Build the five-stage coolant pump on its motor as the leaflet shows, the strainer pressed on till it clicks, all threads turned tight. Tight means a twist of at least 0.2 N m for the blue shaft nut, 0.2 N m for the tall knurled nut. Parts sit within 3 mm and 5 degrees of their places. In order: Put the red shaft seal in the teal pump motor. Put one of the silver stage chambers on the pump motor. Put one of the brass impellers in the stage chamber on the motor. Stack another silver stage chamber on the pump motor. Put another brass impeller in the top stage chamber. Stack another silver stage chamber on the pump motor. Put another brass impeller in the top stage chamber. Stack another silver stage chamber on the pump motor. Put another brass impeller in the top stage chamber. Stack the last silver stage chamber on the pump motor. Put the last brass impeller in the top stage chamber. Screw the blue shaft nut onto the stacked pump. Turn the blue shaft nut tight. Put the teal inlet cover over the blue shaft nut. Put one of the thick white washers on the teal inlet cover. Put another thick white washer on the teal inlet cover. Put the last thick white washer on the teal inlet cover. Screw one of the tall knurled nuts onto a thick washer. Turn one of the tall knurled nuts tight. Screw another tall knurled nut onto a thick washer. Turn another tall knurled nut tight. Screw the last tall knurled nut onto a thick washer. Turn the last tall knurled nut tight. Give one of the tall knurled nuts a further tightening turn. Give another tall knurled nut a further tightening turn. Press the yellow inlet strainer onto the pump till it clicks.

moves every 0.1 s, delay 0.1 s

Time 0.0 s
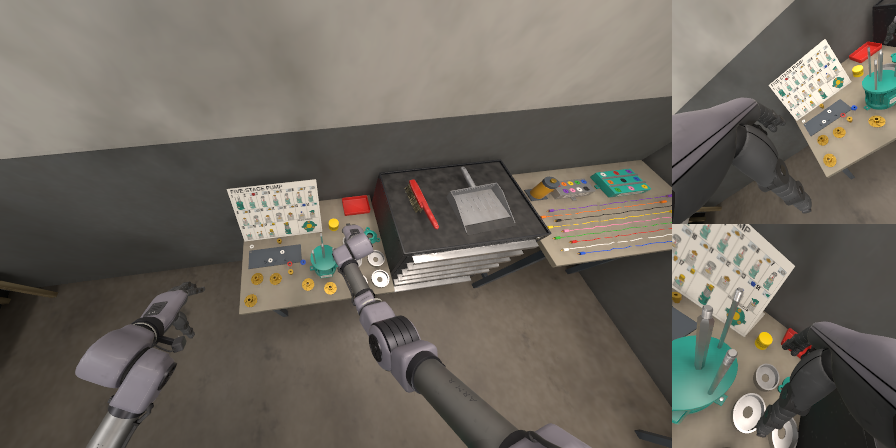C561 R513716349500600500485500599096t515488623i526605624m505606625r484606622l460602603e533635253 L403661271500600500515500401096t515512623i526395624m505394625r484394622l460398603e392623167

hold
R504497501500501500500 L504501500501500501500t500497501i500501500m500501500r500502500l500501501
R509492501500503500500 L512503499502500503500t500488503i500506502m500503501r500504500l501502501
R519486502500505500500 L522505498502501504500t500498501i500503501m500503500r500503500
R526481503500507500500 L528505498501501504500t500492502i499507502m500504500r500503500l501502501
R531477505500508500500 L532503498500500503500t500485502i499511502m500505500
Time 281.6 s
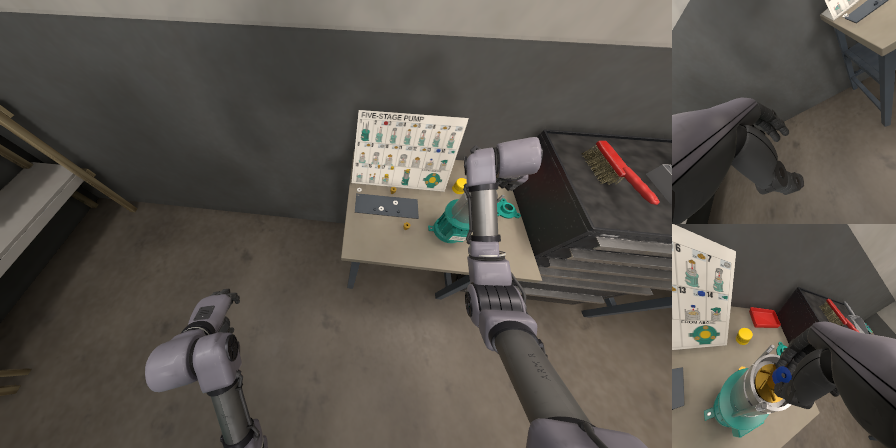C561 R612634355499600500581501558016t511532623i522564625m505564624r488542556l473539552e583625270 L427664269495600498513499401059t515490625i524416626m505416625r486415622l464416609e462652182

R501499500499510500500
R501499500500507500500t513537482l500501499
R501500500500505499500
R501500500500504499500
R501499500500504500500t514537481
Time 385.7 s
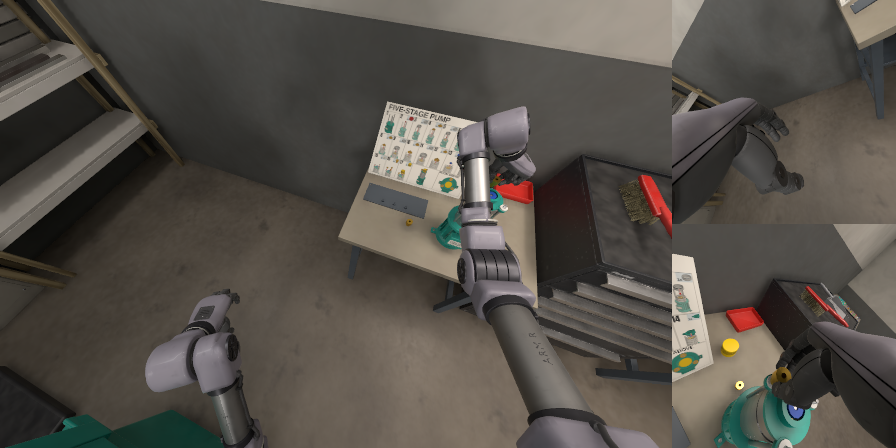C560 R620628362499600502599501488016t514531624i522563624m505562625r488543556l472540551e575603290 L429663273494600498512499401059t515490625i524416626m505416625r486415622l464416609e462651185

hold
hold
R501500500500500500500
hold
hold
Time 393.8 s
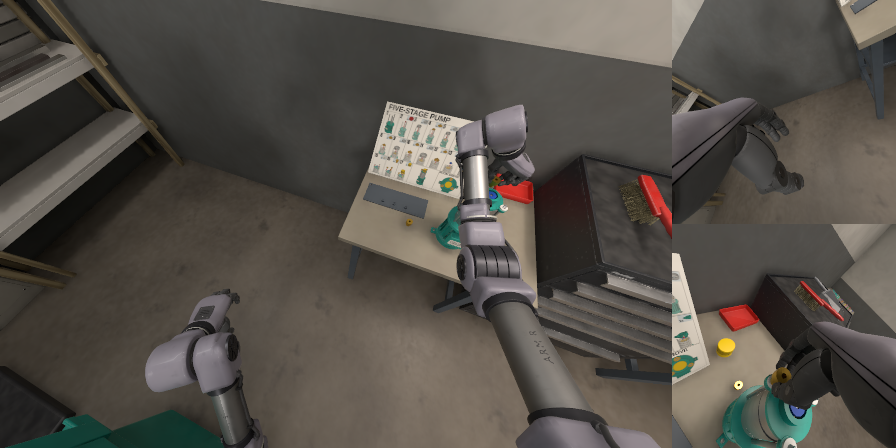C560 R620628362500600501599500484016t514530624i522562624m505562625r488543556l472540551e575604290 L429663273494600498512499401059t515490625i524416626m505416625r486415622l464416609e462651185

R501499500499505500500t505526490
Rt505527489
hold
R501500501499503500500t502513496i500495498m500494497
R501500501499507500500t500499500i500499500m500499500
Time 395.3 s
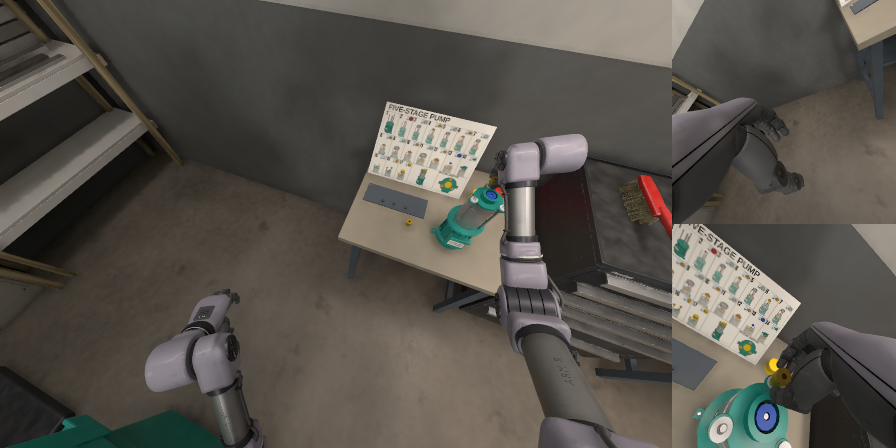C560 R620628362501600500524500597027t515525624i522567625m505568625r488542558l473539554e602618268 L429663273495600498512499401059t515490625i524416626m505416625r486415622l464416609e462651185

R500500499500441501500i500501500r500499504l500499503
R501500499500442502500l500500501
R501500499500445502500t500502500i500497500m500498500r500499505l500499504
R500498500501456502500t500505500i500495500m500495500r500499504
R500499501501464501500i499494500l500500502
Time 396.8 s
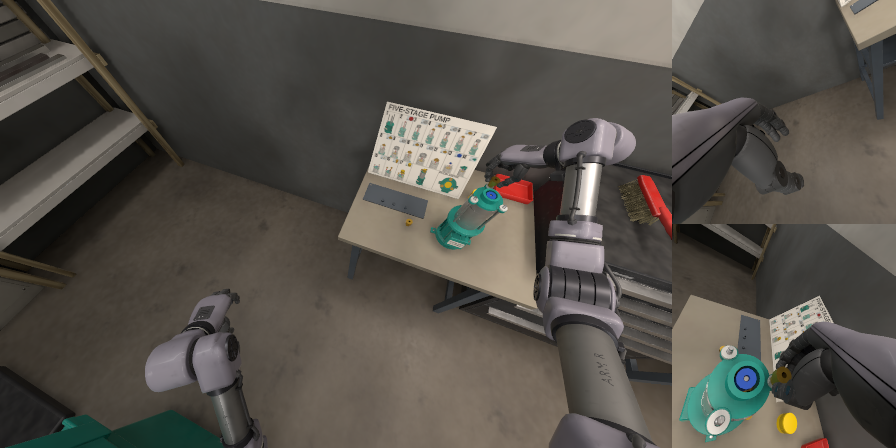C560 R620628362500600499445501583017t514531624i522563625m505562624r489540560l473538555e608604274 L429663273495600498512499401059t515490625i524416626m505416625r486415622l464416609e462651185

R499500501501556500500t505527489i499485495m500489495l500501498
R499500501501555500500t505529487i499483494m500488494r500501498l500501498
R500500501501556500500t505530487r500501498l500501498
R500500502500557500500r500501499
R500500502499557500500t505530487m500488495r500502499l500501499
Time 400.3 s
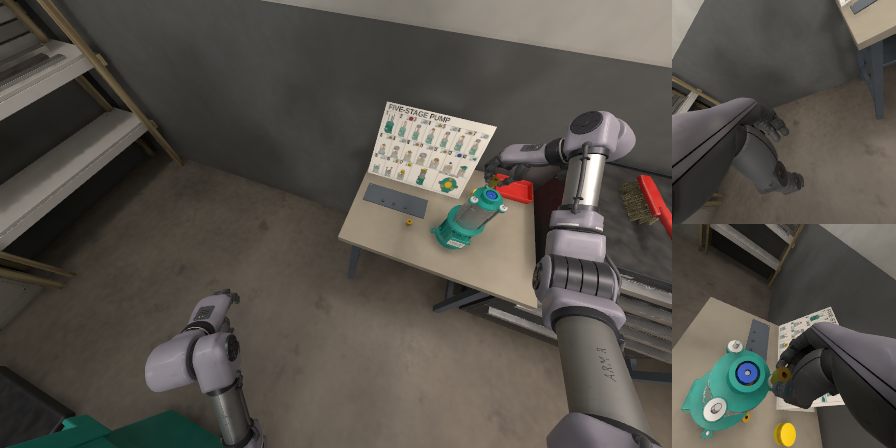C560 R620629362500600499435501576016t514532624i522563624m505562624r489540561l473538555e608603275 L429663273495600498512499401059t515490625i524416626m505416625r486415622l464416609e462651185

R499500501500552500500t505527489r500501497l500501498
R499500501501556500500r500501497l500501498
R499500501501557500500i499486495m500486494l500501498
R500500502501557500500t504526490i499487496m500487495r500501499l500501498
R500500502500557500500
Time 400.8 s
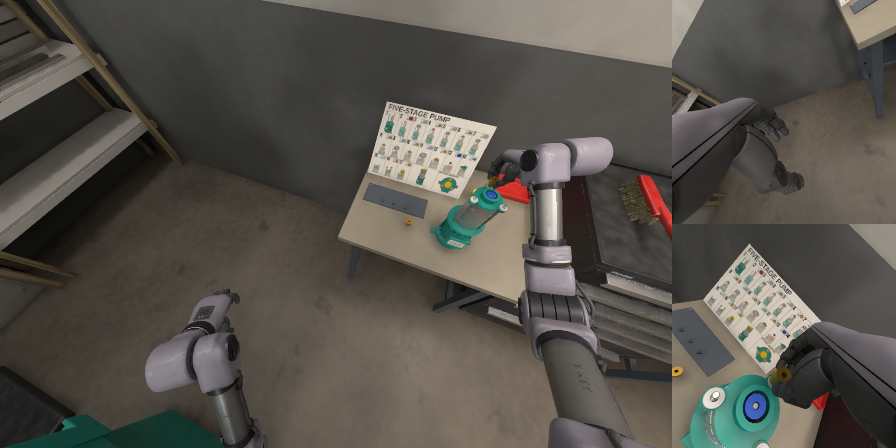C560 R620629362500600500528500596016t515531624i522563625m505562625r488541557l472539552e602618267 L429663273495600498512499401059t515490625i524416626m505416625r486415622l464416609e462651186

R500500502500557500500t503525490i499488496m500489495r500501499l500501499
R501500502499557500500t503523491i499489496r500501499
R501500502499556500500t503522492i499490497m500490496r500501499
R501500501499556499500t504524491
R500500501498556499500t504527490i499490497m500490496
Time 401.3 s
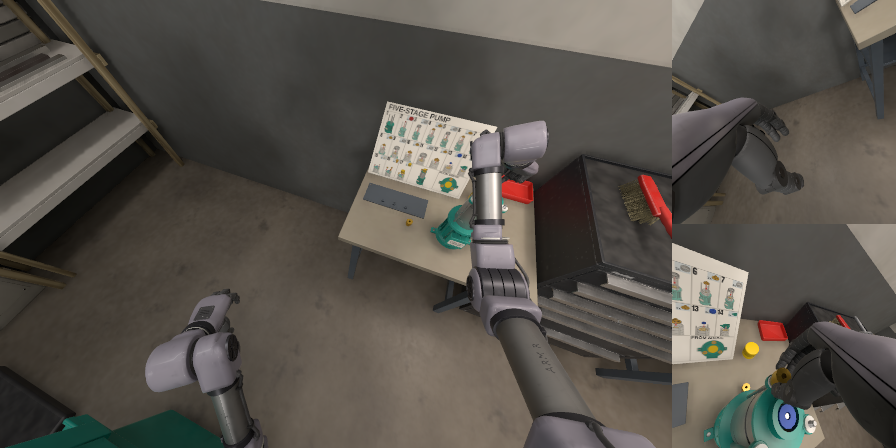C560 R620629362499600502597500526017t514530624i522562625m505561624r488543556l472540551e580614282 L429663273494600498512499401059t515490625i524416626m505416625r486415622l464416609e462651185

R500500501498549499500
R500499500499530499500
Rt505526490m500489495
R501500500
Rt505524491
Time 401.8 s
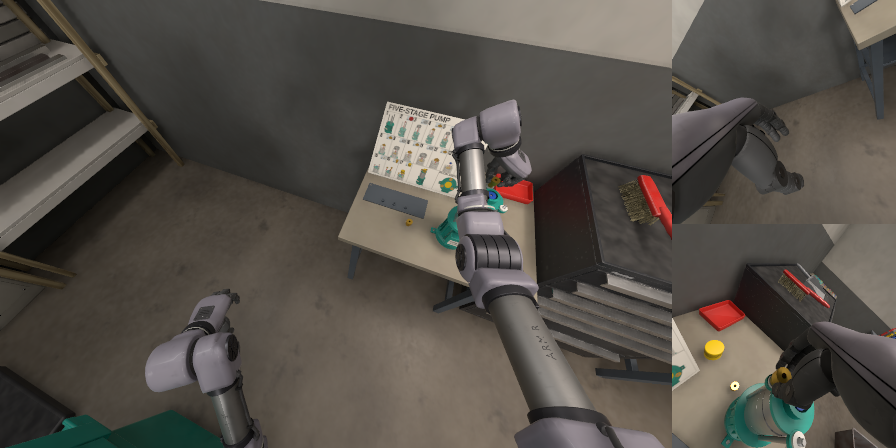C560 R620629362501600501598499480017t514531624i522562625m505562625r488543556l472540551e574602291 L429663273495600498512499401059t515490625i524416626m505416625r486415622l464416609e462651185

Rt505522492i499491497m500491496
Rt505525491i499490496m500490495
R501499500499501501500i499490497
R502498501t503518494i499493498m500493497
Rt501505499i500498500m500498500
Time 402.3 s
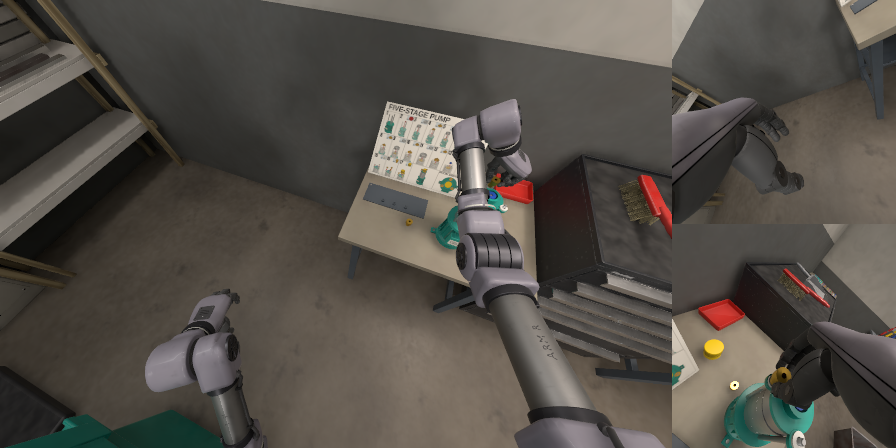C560 R620629362500600500598500479017t514530624i522563625m505562624r488543556l472540551e574601291 L429663273495600498512499401059t515490625i524416626m505416625r486415622l464416609e462651185

R502498501499500501500t500499500i500501500m500500501
Rm500501500
Ri500501500
R500499500t501501499i500502500m500501499
Rt501498499i500504500m500503499
Rt501495500i501506500m500507500r500499503l500499503
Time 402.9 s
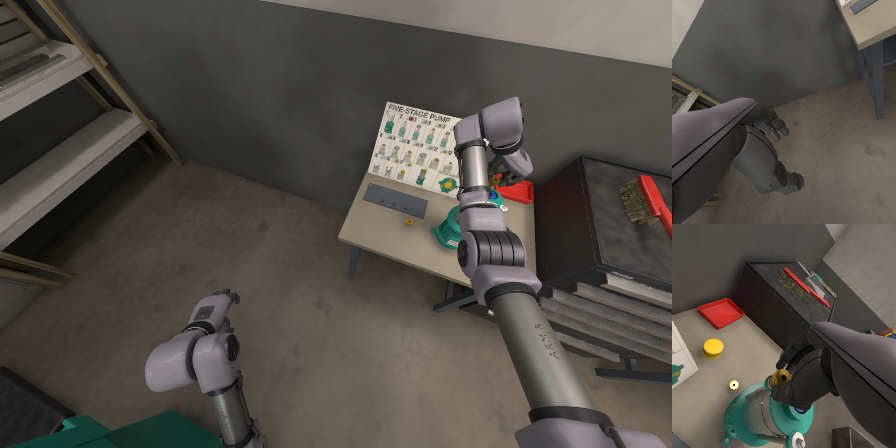C560 R620628362499600500598501479022t514527624i522564625m505564625r488543556l472540551e574600292 L429663273495600498512499401059t515490625i524416626m505416625r486415622l464416609e462651185

Rm500505500r500498506l500499504
Rt500498501m500503501r500498508l500499504
R499499500l500499505
R500492500t500501500r500499504
R500486500l500499503
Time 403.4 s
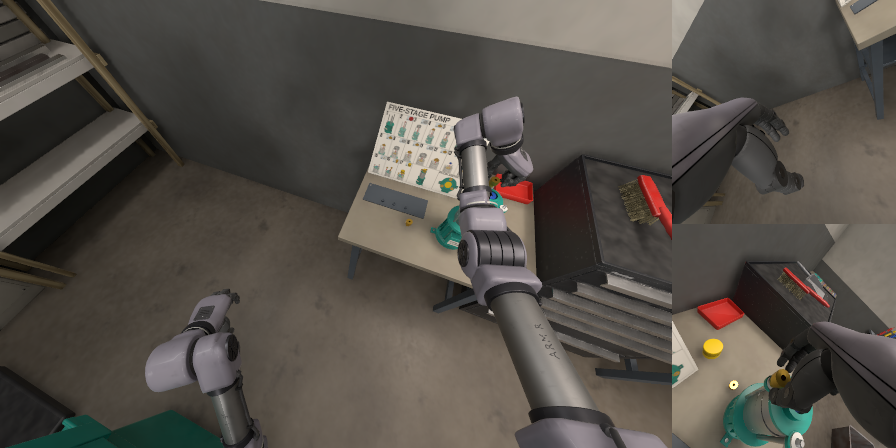C560 R620628362499600499598501479032t515523625i523570625m505570625r489540564l473538557e574599292 L429663273495600498512499401059t515490625i524416626m505416625r486415622l464416609e462651185

R500485500
R500488500r500500501
R500493500
hold
hold
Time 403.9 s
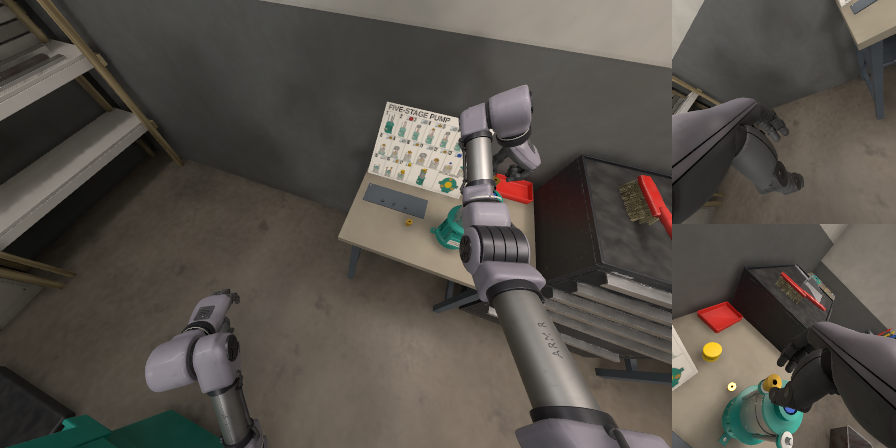C560 R620622362499600499598501479031t515524624i523570625m505570625r489540566l473538559e574597293 L429663273495600498512499401059t515490625i524416626m505416625r486415622l464416609e462651185

R500499500 L500499500
R500495500e500495500 L500494500e500494500
R500486500e500487500 L500486500e500486500
R500478500e500480500 L500479500e500480501
R500474500e500478501 L500475500e500480503
R500476500e500478500 L500476500e500480503
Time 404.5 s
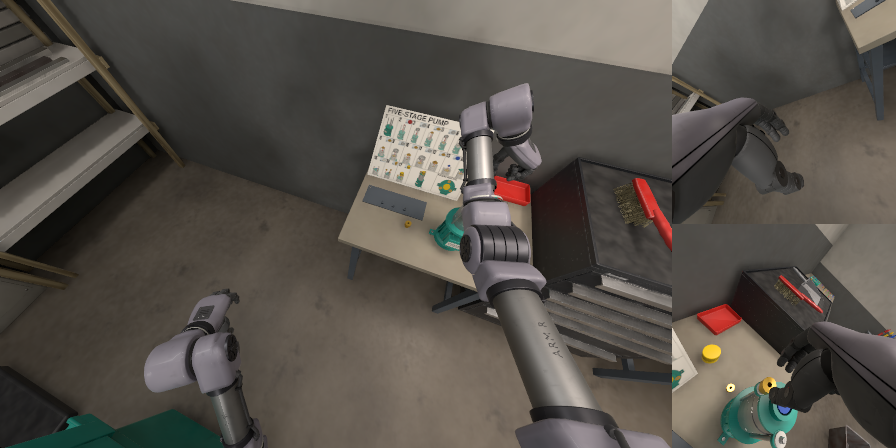C561 R623623363499600499598501480031t515524624i523570625m505570625r489540566l473538559e577598294 L431664273495600498512499401059t515490625i524416626m505416625r486415622l464416609e465652186

R500479500e500480500 L500479500e500480501
R500481500e500481500 L500481500e500480500
R500484500e500482499 L500483500e500479498
R500491500e500488499 L500491500e500483495
R500498500
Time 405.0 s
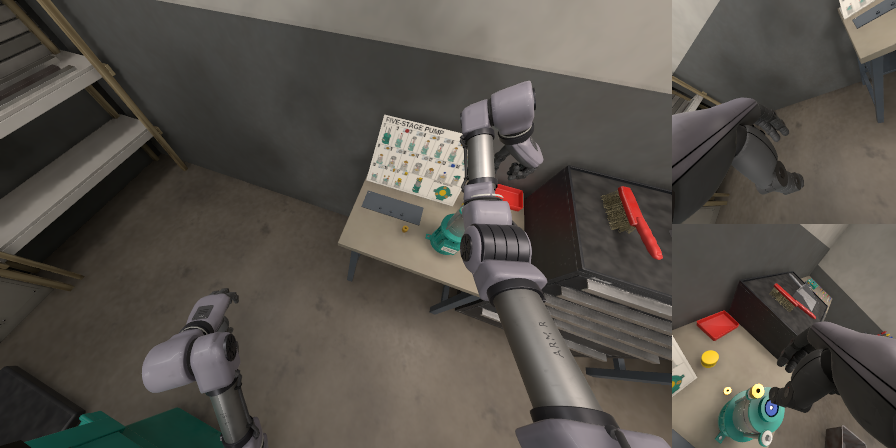C560 R620620362499600499598501480031t515524624i523570625m505570625r489540566l473538559e574595292 L428661272495600498512499401059t515490625i524416626m505416625r486415622l464416609e462649185

hold
hold
hold
R495504500500497500500t500499500i500501500m500501500
R488509500500494500500t500496500i500504500m500504500
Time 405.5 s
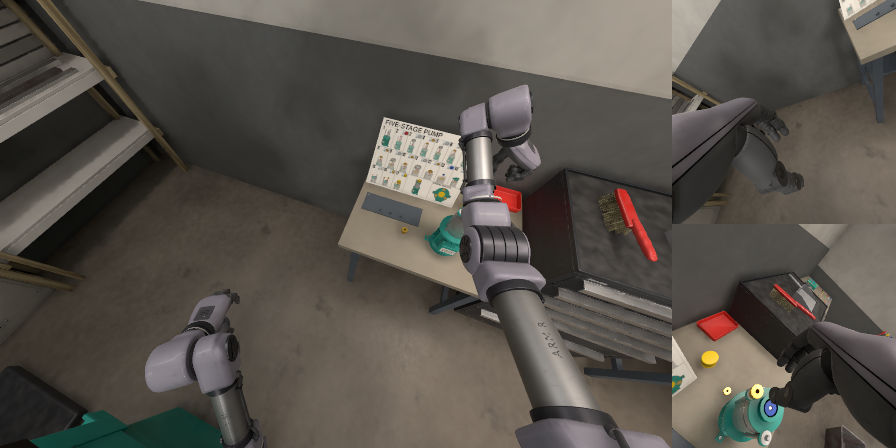C561 R618625368499600499598501481031t515524624i523570625m505570625r489540566l473538559e573602297 L428666275495600498513499401059t515490625i524416626m505416625r486415622l464416609e462654188

R481516499500491500500t500496500
R476521500500488500500
R470527500500485500500
R465531500500483500500
R463535500500481500500
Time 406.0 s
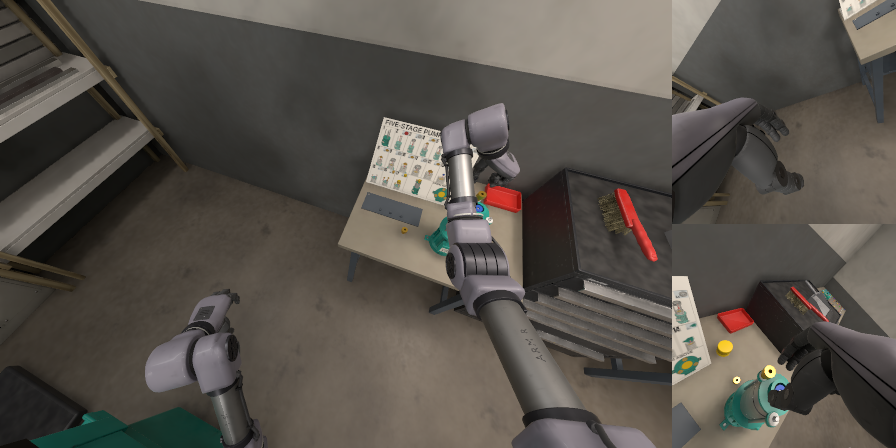C561 R606636367500600499600500502039t515520624i523574625m505574625r489540566l473538559e567616290 L428666275495600498513499401059t515490625i524416626m505416625r486415622l464416609e462654188

R465538500501480500500
R470540500501480500500
R473542500500481500500
R478544500500481500500
R482546500501481500500
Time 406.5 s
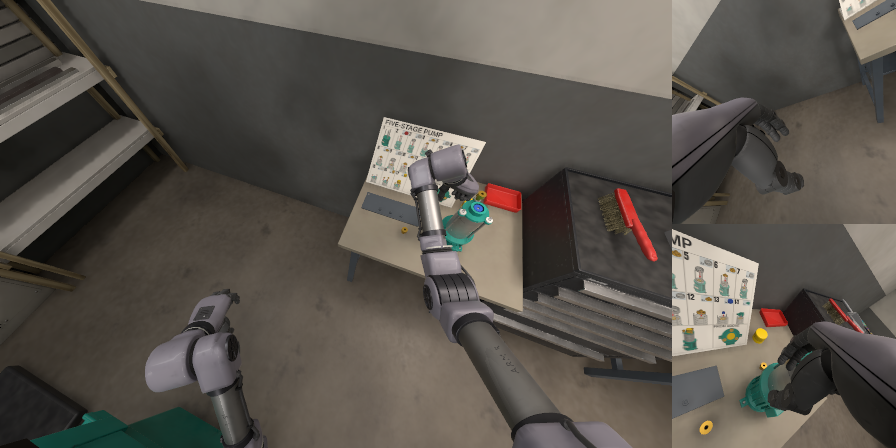C561 R589657367500600499593500536039t515520624i523574625m505574625r489540566l473538559e560631279 L427666275495600498513499401059t515490625i524416626m505416625r486415622l464416609e462654188

R484548499501480500500
R485548500500481500500
R486550500500480501500
R487548500501481501500
R489546499501482500500
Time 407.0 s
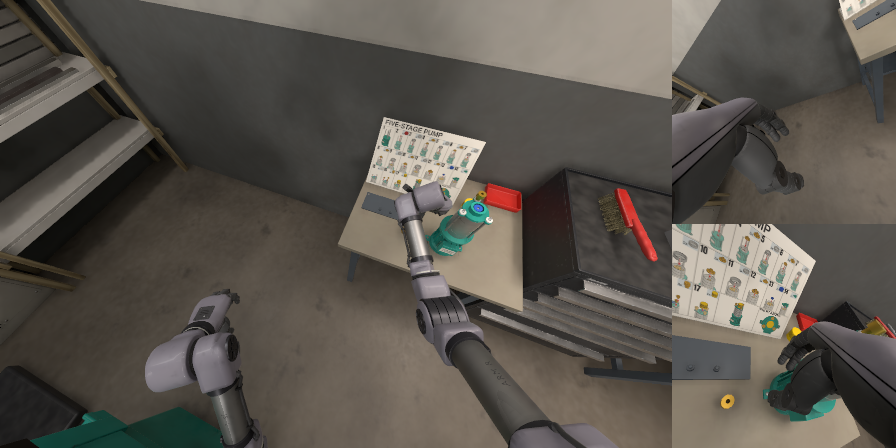C561 R581682367500600499574500567039t515520624i523574625m505574625r489540566l473538559e559640268 L427666276495600498513499401059t515490625i524416626m505416625r486415622l464416609e462654188

R490541500501484500500
R492534501501487501500
R493528500500489501500
R496519500500492500500
R497513500501495500500
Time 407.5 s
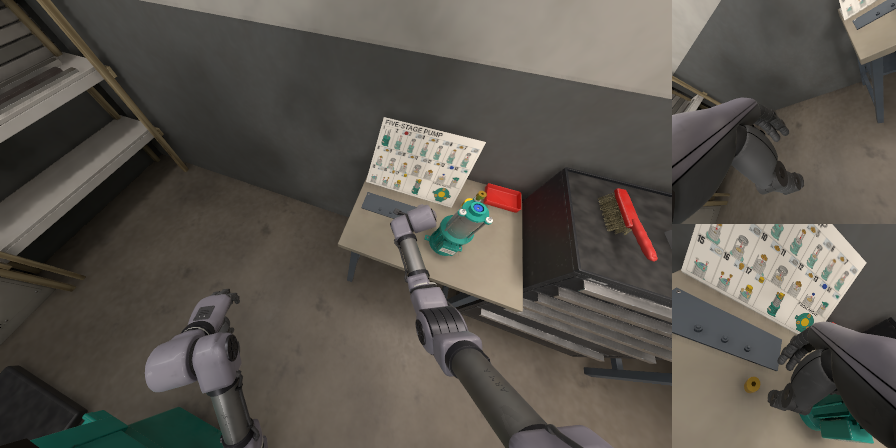C561 R576701367500600500555500584039t515520624i523574625m505574625r489540566l473538559e558642266 L428666275495600498513499401059t515490625i524416626m505416625r486415622l464416609e462654188

hold
R500502500500499500500
hold
hold
hold
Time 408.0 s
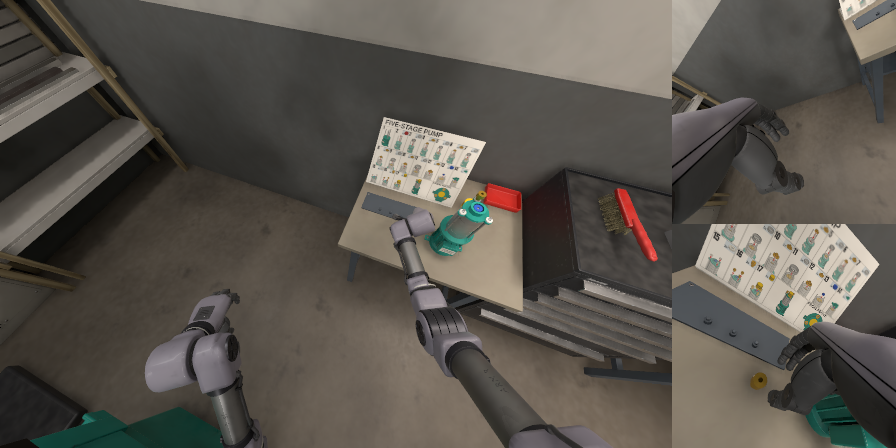C561 R576703367500600500552500586039t515520624i523574625m505574625r489540566l473538559e559642266 L428666275495600498513499401059t515490625i524416626m505416625r486415622l464416609e462654188

R497505502500498500500
R494511504500496500500
R492516504500495500500
R493517503500495500500
R495517502
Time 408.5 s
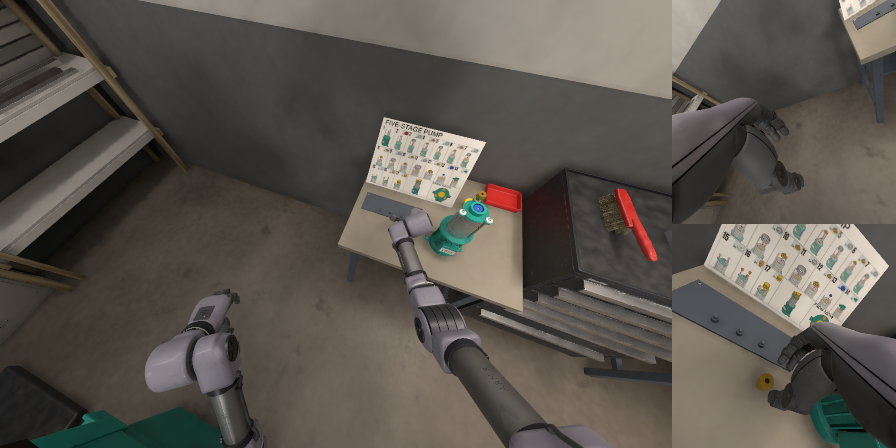C561 R573708369500600500547500588039t515520624i523574625m505574625r489540566l473538559e557640268 L427666275495600498513499401059t515490625i524416626m505416625r486415622l464416609e462654188

R497516502500498500500t500503500i500499500m500498500
R499513501t500506500i500496500m500494500
R500510500t500509500i499492500m500491500
R500506499t500510500i499490500m500490500
R500502500t500504500i499494500m500494500
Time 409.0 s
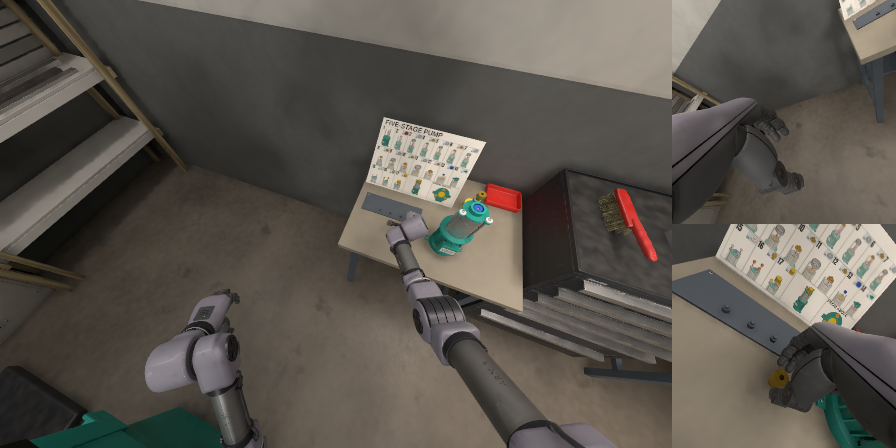C561 R572715369500600500545500590029t515525624i523570625m505568626r489540566l473538559e557638271 L428666275495600498513499401059t515490625i524416626m505416625r486415622l464416609e462654188

Rt500504500i500496500m500498500
Rt500503499i500499500m500498499
Rt501510497i500497499m500495498r500501498l500500499
Rt502516495i500493498m500492497r500500497l500500497
Rt502516494m500491496r500500497
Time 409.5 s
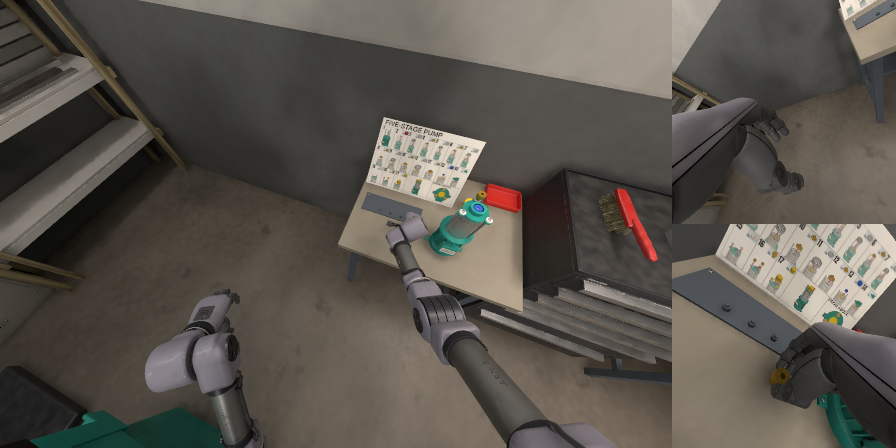C561 R572715369500600500545500589019t515530624i522564625m505564626r489540566l473538559e556637272 L428666275495600498513499401059t515490625i524416626m505416625r486415622l464416609e462654188

Rt501516495i499492498m500490496r500500497l500500498
Rr500500497l500500498
Rr500500497l500500498
R500499500r500500497l500500498
R500493500
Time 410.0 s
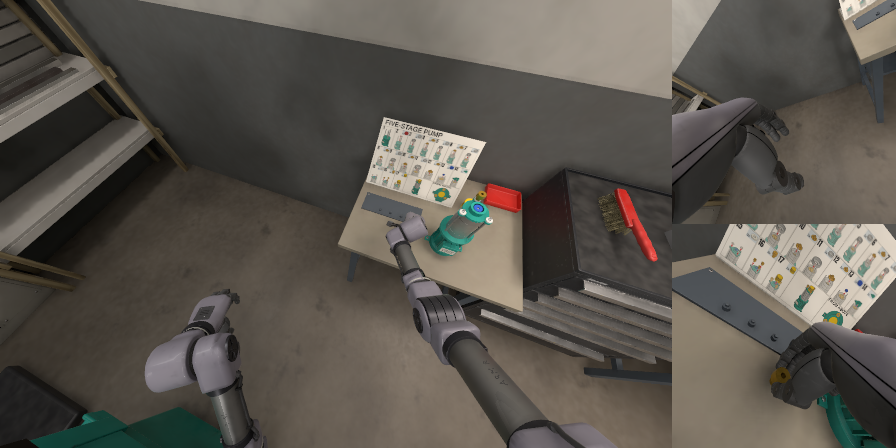C561 R572715369500600500545500589017t515531624i522563625m505563625r489540560l473538555e556637272 L427666275495600498513499401059t515490625i524416626m505416625r486415622l464416609e462654188

R500486500r500501497l500501498
R502480500
R503477499
R506471497r500501499l500501499
R508466496
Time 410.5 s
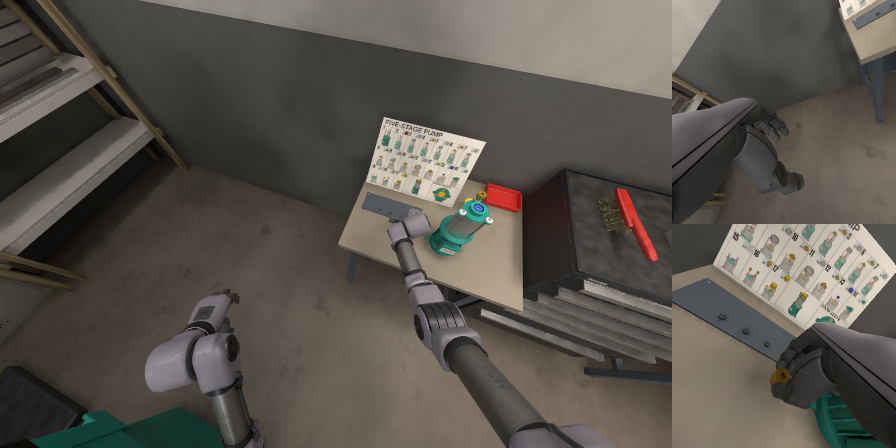C561 R573706369500600500545500589017t515531624i522563625m505563625r488541557l473539552e558641266 L428666275495600498513499401059t515490625i524416626m505416625r486415622l464416609e462654188

R511459495
R512454495
R513451493
R514449493
R514450494
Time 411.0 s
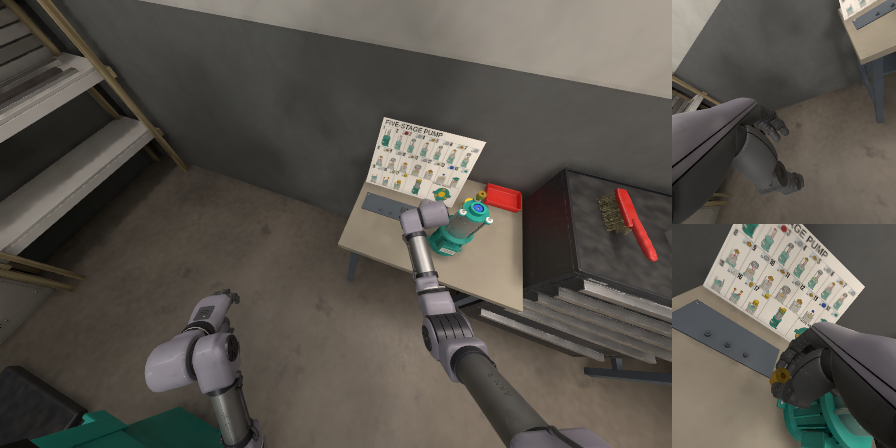C561 R579683366500600501545499589017t515531624i522563625m505563625r488542556l472539552e564644262 L427666275495600498513499401059t515490625i524416626m505416625r486415622l464416609e462654188

R514451494
R512456495
R511461495
R511467495
R512471495
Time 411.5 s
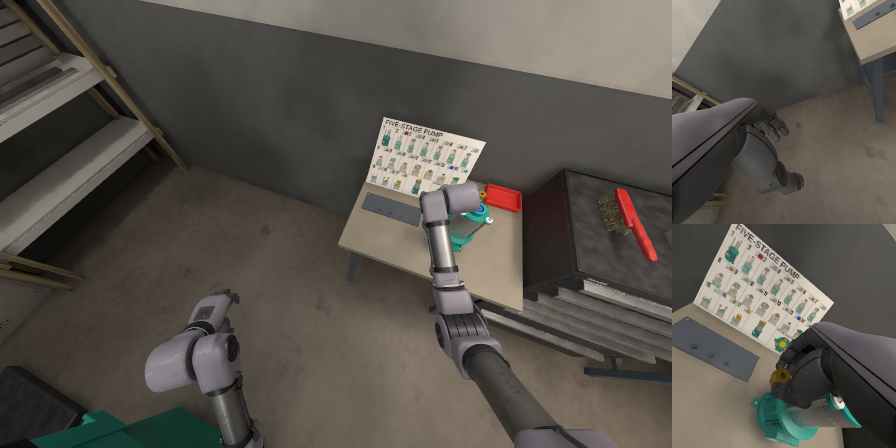C561 R586660362500600500545500590017t515531624i522563625m505563625r488542556l472539552e572641265 L427666275495600498513499401059t515490625i524416626m505416625r486415622l464416609e462654188

R515470493
R519466490
R520469490
R519472490
R517479491
